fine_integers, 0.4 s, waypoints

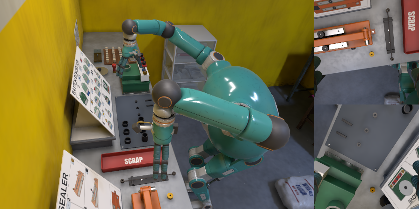R 549 -150 229, 0 -2 -100, 70 71 -2, 126, tips 0 -75 145, 12 74 147, -12 74 146. L 394 465 300, 0 0 -100, 0 -100 0, 126, tips 0 75 145, 12 -74 147, -12 -74 147. Base. Camera 434 911 862, -3 -78 -63, -100 -1 7
54856,-14990,22943,11927,29037,-276,12610,0,-7545,14539,1151,7424,14679,-1151,7394,14647,39391,46499,30042,31403,2,5,12610,0,7514,14544,1151,-7409,14653,-1151,-7409,14653,0,0,0

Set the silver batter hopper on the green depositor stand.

54809,-15127,22896,12153,28937,-194,12610,0,-7505,14570,1152,7420,14702,-1151,7351,14600,39363,46405,30115,31420,1,6,12610,0,7515,14544,1152,-7409,14653,-1152,-7409,14653,1970,-6166,520
